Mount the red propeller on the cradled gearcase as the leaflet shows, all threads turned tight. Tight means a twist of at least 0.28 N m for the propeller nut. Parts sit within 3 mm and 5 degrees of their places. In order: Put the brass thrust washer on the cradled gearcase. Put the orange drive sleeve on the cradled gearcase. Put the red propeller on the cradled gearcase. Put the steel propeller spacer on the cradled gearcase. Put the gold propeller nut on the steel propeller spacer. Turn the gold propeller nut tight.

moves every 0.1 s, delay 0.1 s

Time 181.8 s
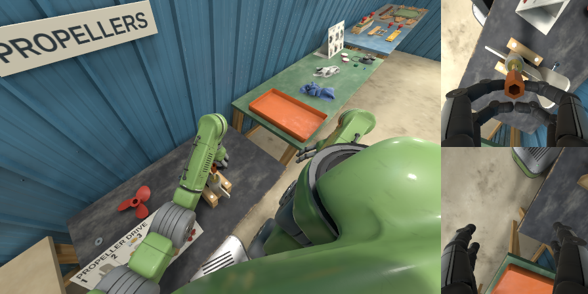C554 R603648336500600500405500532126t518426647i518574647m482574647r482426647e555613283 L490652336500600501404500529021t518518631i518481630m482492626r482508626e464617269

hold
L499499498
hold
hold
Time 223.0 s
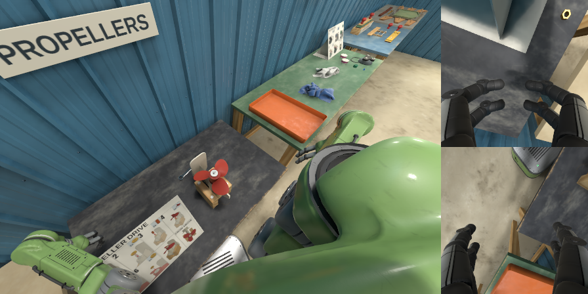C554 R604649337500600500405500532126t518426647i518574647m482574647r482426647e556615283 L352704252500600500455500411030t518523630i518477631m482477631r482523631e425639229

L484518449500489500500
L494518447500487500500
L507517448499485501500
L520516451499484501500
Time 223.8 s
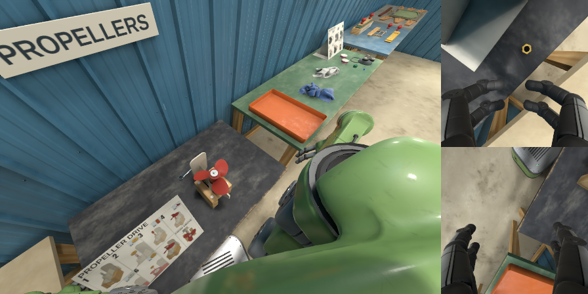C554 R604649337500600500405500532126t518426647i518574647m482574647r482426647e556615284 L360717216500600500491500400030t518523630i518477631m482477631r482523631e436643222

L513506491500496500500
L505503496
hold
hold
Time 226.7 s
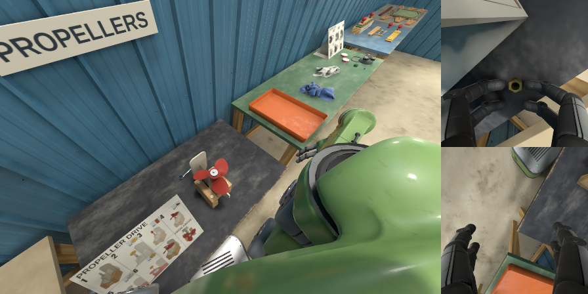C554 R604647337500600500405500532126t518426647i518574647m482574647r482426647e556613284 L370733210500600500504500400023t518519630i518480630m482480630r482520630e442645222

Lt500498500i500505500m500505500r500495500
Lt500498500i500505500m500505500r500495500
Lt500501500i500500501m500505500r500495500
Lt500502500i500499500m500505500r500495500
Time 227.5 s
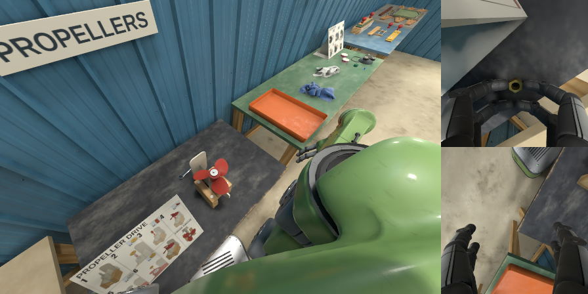C554 R604647337500600500405500532126t518426647i518574647m482574647r482426647e556613284 L370733210500600500504500400019t518518631i518484631m482491630r482509630e442645222

Lt500496499i500503499m500502499r500498499
Lt500494498i500506497m500504497r500496497
Lt500492497i500510496m500507495r500493495
hold
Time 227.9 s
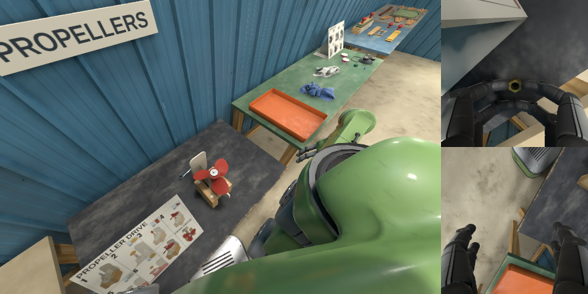C554 R604647337500600500405500532126t518426647i518574647m482574647r482426647e556613284 L370733210500600500504500400014t518515630i518485630m482494629r482506629e442645222

Lt500494498i500509496m500507496r500493496
hold
hold
L500491500t500494497m500507496
L499481500
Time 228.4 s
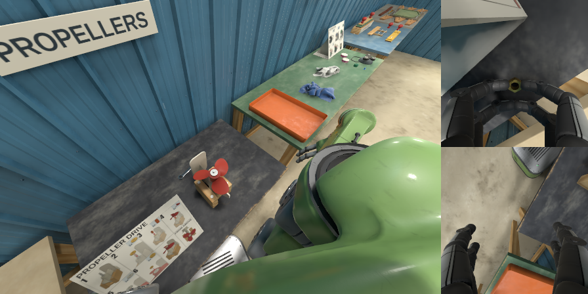C554 R604647337500600500405500532126t518426647i518574647m482574647r482426647e556613284 L370731210500600500504500400014t518515631i518485630m482494629r482506629e442645222

L492474502
L484473505500501500500
L471476512500503500500
L462481519500503499500
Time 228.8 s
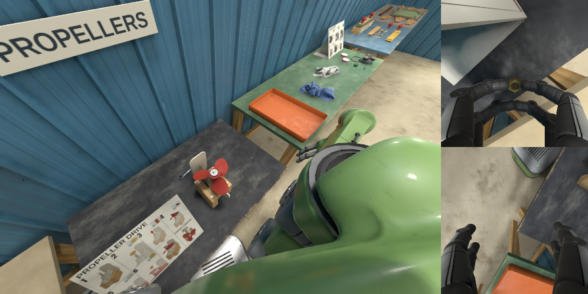C554 R604648337500600500405500532126t518426647i518574647m482574647r482426647e555613284 L363721213499600500502500400014t518515630i518485630m482494629r482506629e438643222

L461486528500503499500
L466488535
L480487542
L494484545
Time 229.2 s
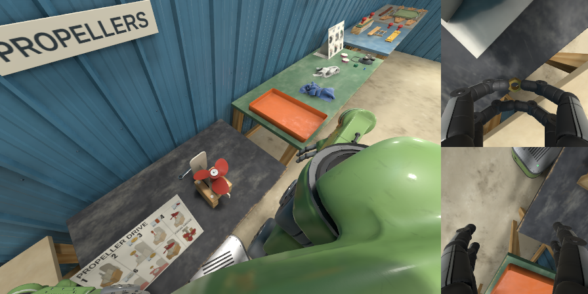C554 R604647337500600500405500532126t518426647i518574647m482574647r482426647e556613284 L351715227501600499499499400014t518515630i518485630m482494629r482506629e427641224

L508481546501498501500
L518479547501497501500
L525478545501497500500
L527477544501496499500
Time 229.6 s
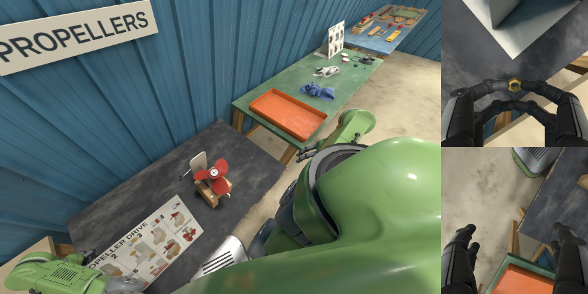C554 R604647337500600500405500532126t518426647i518574647m482574647r482426647e556613283 L356707247499600499502499400014t518515630i518485630m482494629r482506629e431641227

L530478542501496499500
L531478541501496500500
L533477539501496500500
L534477539501496499500
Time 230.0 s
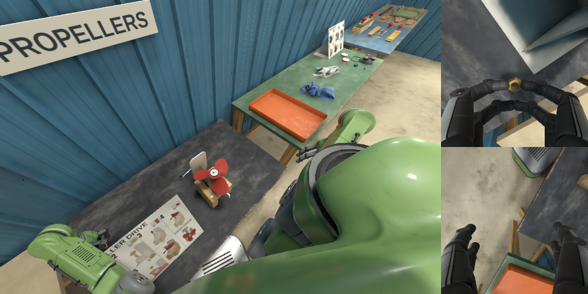C554 R604647337500600500405500532126t518426647i518574647m482574647r482426647e556613283 L369697264499600499508499400014t518515630i518485630m482494629r482506629e437641228

L535477538501496499500
L535476538501496499500
L535476537501496499500
L535476536500496499500
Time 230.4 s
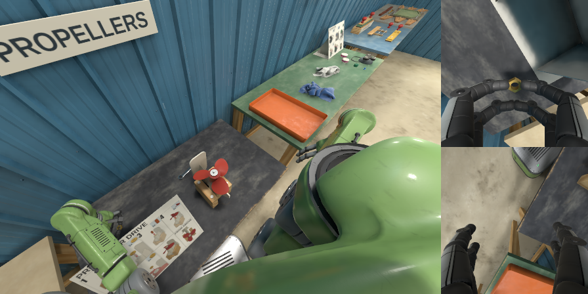C554 R604648337500600500405500532126t518426647i518574647m482574647r482426647e556613283 L382689279499600500514500401014t518515630i518485630m482494629r482506629e439640228

L535475536500496499500
L536474536501497499500
L537474534501497499500
L538475532500497499500
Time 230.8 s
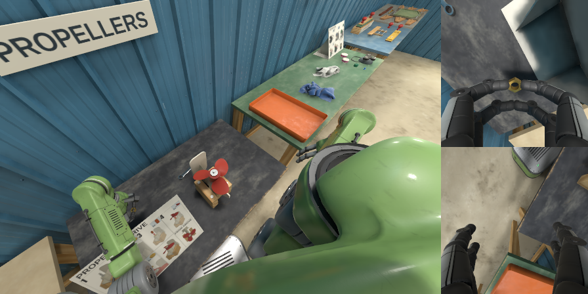C554 R604648337500600500405500532126t518426647i518574647m482574647r482426647e556613283 L399677296499600499519500402014t518515630i518485630m482494629r482506629e439637234

L540475531500497499500
L542476529501497499500
L544479526501497499500
L546481523500497499500
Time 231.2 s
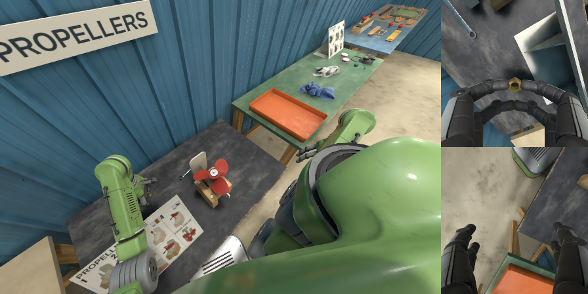C554 R604648337500600500405500532126t518426647i518574647m482574647r482426647e556613283 L417667309500600500524500403014t518515630i518485630m482494629r482506629e440632240

L549484520500497499500
L551487517501497499500
L553490515
L554491514500498499500
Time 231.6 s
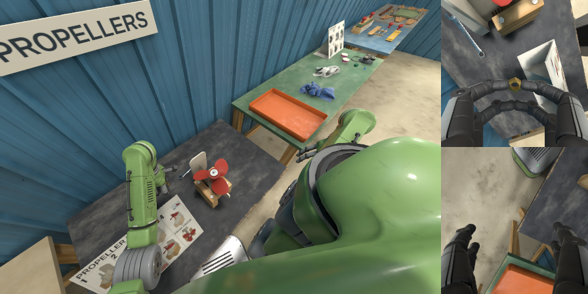C554 R604648337500600500405500532126t518426647i518574647m482574647r482426647e555613283 L438662317500600500528500404014t518515630i518485630m482494629r482506629e444627245

L555493513500498499500
L554494513501498499500
L554496513501498499500
L552496514500498499500
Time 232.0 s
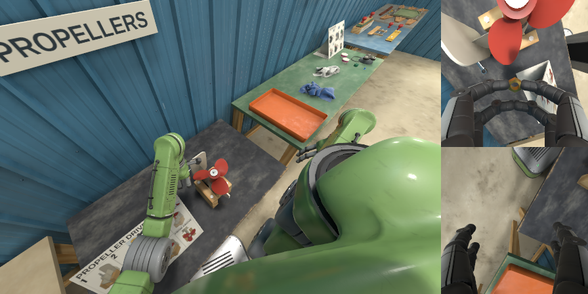C554 R604648337500600500405500532126t518426647i518574647m482574647r482426647e555613283 L461660323500600499531500405014t518515630i518485630m482494629r482506629e450625252

L547496513500498499500
L539496512501498499500
L528497509
L518497506
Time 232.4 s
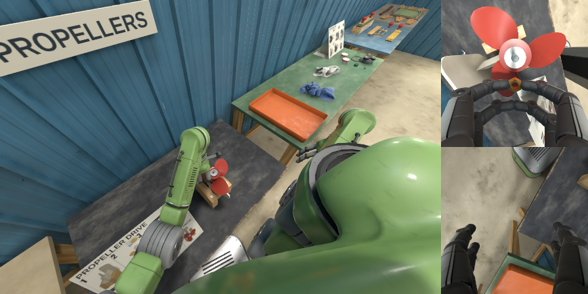C554 R603648336500600500405500532126t518426647i518574647m482574647r482426647e555613283 L478658328500600499533500406014t518515630i518485630m482494629r482506629e457623259

L508498502
hold
hold
Li500508497
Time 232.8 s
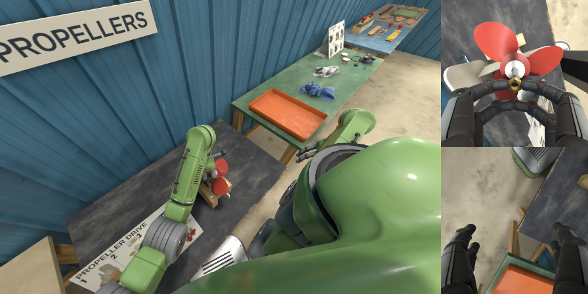C554 R603648336500600500405500532126t518426647i518574647m482574647r482426647e555613283 L481658329500600500533500406014t518515630i518485630m482494629r482506629e458623260

hold
hold
hold
hold
L499499498
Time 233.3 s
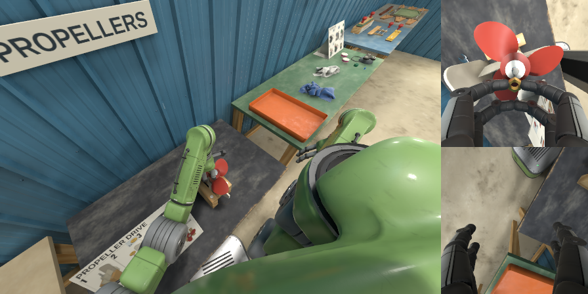C554 R603648336500600500405500532126t518426647i518574647m482574647r482426647e555613283 L480658329500600500533500406014t518515630i518485631m482494629r482506629e458623260

hold
L499499498
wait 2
L500500499
L502500500
L504501500
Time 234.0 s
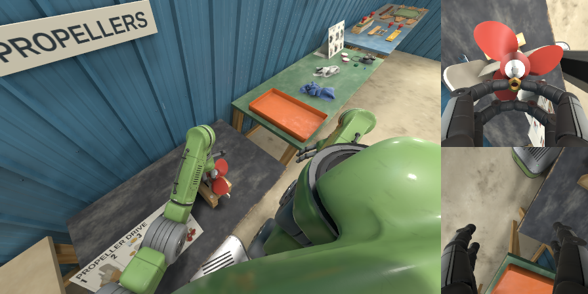C554 R603648336500600500405500532126t518426647i518574647m482574647r482426647e555613283 L481658329500600500533500406014t518515630i518485631m482494629r482506629e458624260

L505501500e503497502
L505501500e502496502
L504501500
L504502500
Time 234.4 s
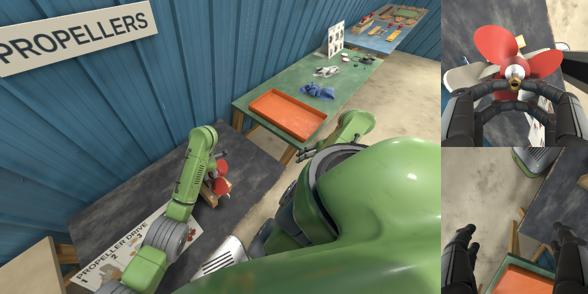C554 R603648336500600500405500532126t518426647i518574647m482574647r482426647e555614283 L483660329500600500533500406014t518515630i518485631m482494629r482506629e459624261

L505501500
L504501499
L501502499
L499503499
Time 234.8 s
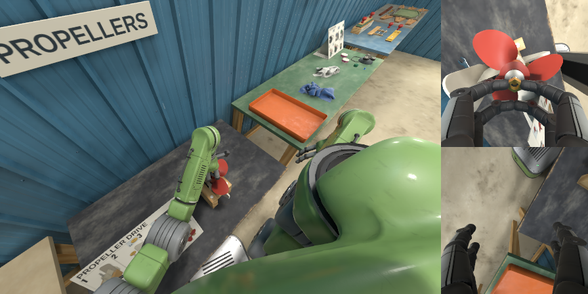C554 R603648336500600500405500532126t518426647i518574647m482574647r482426647e555614283 L485661330500600500533500406014t518515630i518485631m482494629r482506629e460624261

L499503499
L499503498
L499504498
hold
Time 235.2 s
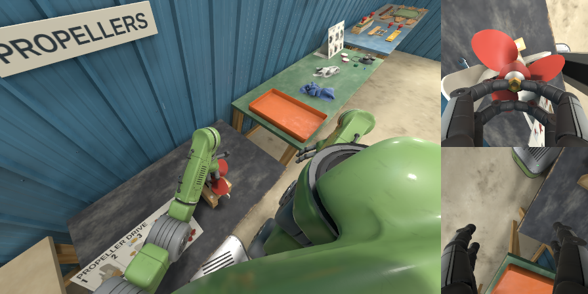C554 R603648336500600500405500532126t518426647i518574647m482574647r482426647e555614283 L484662330500600500533500406014t518515630i518485631m482494629r482506629e459625261

L499501498
L499499498
hold
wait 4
L499500499500505500500
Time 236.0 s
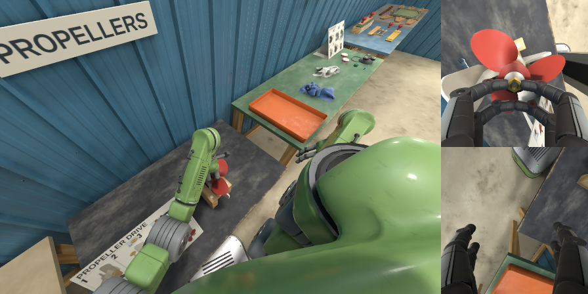C554 R603648336500600500405500532126t518426647i518574647m482574647r482426647e555614283 L484662330500600500533500406014t518515630i518485631m482494629r482506629e459625261

L499500501500514500500
L498500503500532500500
L499500505500548500500
L500500507500557500500
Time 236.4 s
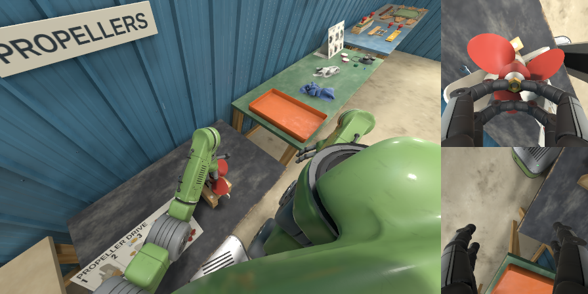C554 R603648336500600500405500532126t518426647i518574647m482574647r482426647e555614283 L484662331500600500511500401014t518515630i518485631m482494629r482506629e459624262

L502500507500560500500
L504499506501560500500
L505499504501559500500
L506500503501559500500
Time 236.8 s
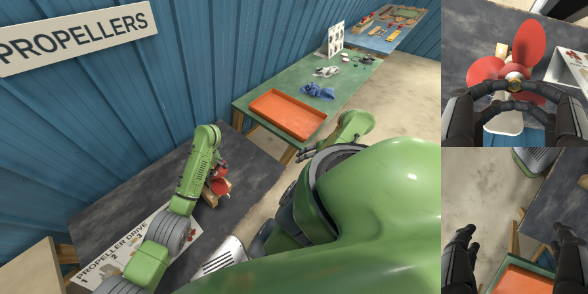C554 R603648336500600500405500532126t518426647i518574647m482574647r482426647e555614283 L486662334500600500426500433014t518515630i518485631m482494629r482506629e460619264

L507500501500560500500
L507500499500560500500
L507500498500559500500
L507500496501559500500
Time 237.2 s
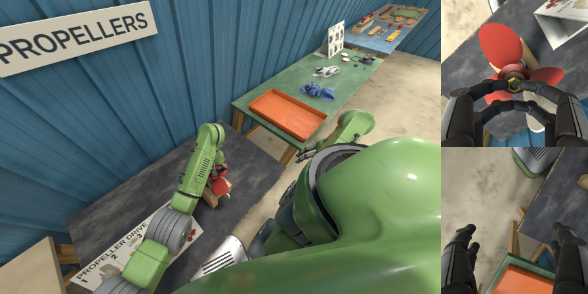C554 R603648336500600500405500532126t518426647i518574647m482574647r482426647e555614283 L489663335500600500401500513014t518514630i518484631m482494629r482506629e462616265

L507500494501560500500
L505500493500560500500
L504500492500559500500
L503500490500559500500
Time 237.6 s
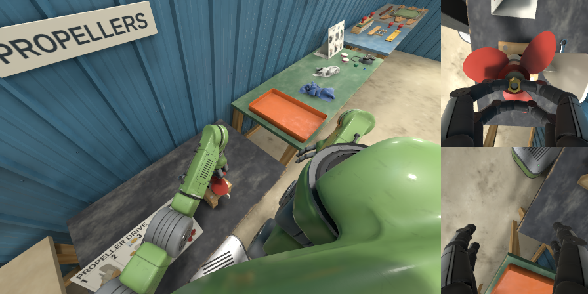C554 R603648336500600500405500532126t518426647i518574647m482574647r482426647e555614283 L492663334500600500445500583014t518514630i518484631m482494629r482506629e462613263

L501500490500559500500
L499500490500560500500i500510496
L497499490500560499500
L495499491500559499500
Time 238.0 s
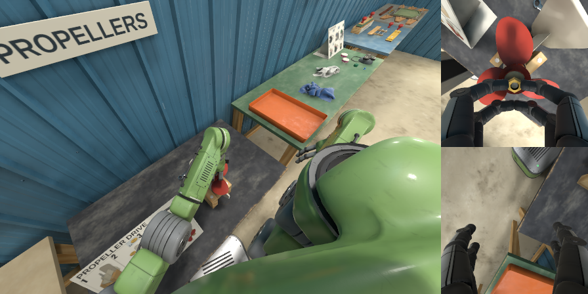C554 R603648336500600500405500532126t518426647i518574647m482574647r482426647e555614283 L492663330500600500527500596014t518515630i518485631m482494629r482506629e461610259

L494500492500559500500
L493500493500559500500
L492500494500560500500
L491500496500560500500
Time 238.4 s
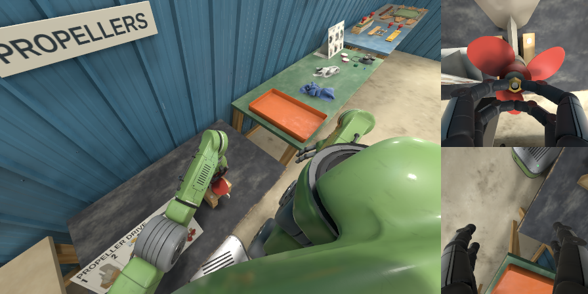C554 R603648337500600500405500532126t518426647i518574647m482574647r482426647e555614283 L490663328500600500591500543014t518515630i518485631m482494629r482506629e460607257

L491500498500556500500
L494500499500536500500e498498499
Le499502500
hold
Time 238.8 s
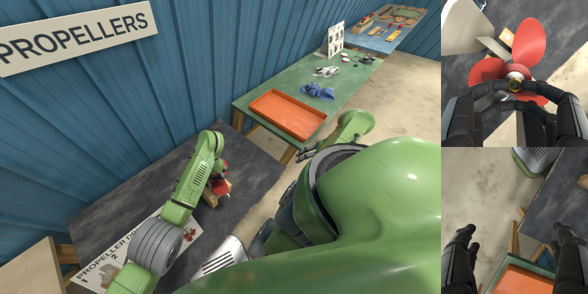C554 R603648337500600500405500532126t518426647i518574647m482574647r482426647e555613283 L488662327500600500598500480014t518515630i518485631m482494629r482506629e459606256

hold
Lt500495498i500507497m500506497r500494497
L499499498t500498499i500502499m500502499r500498499
Lt500501500i500499500m500499500r500501500
L499500498t500501500i500499500
L500500498500498500500t500502500i500498500m500498500r500502500
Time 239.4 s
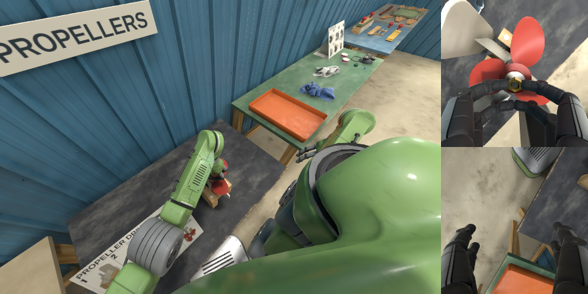C554 R603648336500600500405500532126t518426647i518574647m482574647r482426647e555613283 L487662327500600500598500480017t518517631i518484631m482493630r482507630e459605256

L501500498500492500500t500502500i500498500m500498500r500502500
L504499498500473500500t500506500i500494500m500493500r500507500
L506499499500455500500t500504499m500489500r500511500
L508499500501445500500t500501500i500498500
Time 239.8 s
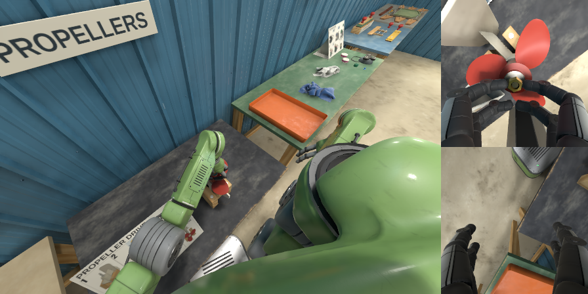C554 R603648337500600500405500532126t518426647i518574647m482574647r482426647e555613283 L489662327500600499599500515026t518522631i518479631m482487630r482513630e460607256

L508499502501443500500t500498500i500501500m500494501
L507499504500443500500m500497501r500503501
L505499505500443499500
L503499506501442500500
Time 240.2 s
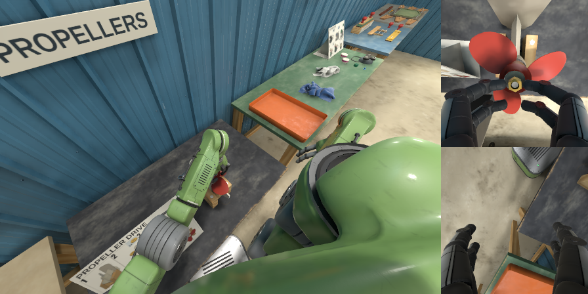C554 R603648337500600500405500532126t518426647i518574647m482574647r482426647e555613283 L492662329500600500556500583024t518520631i518480631m482481631r482519630e461611259

L502499507500442500500
L501499507500443500500
L499499507500443500500
L497499507500443500500
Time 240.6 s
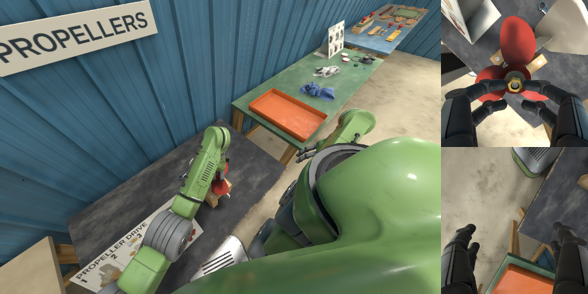C554 R603648336500600500405500532126t518426647i518574647m482574647r482426647e555613283 L493662332500600500476500597024t518520631i518480631m482481631r482519631e463614263

L495499506501443500500
L494499505501443500500
L493499504500442500500e499502504
Re501499501 L491499503500443500500e498503504
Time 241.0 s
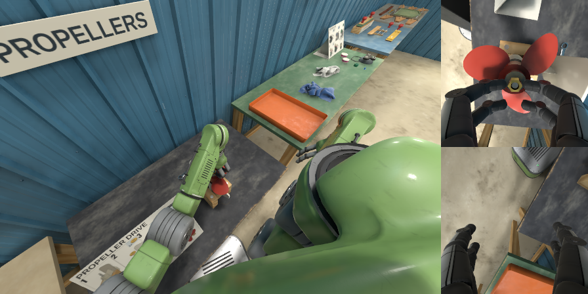C554 R603648336500600500405500532126t518426647i518574647m482574647r482426647e555613283 L491662335500600500412500548024t518520631i518480631m482481631r482519631e463617265

L491500500500443500500
L491500498500443500500
L491498497500442500500
L491499496500442500500
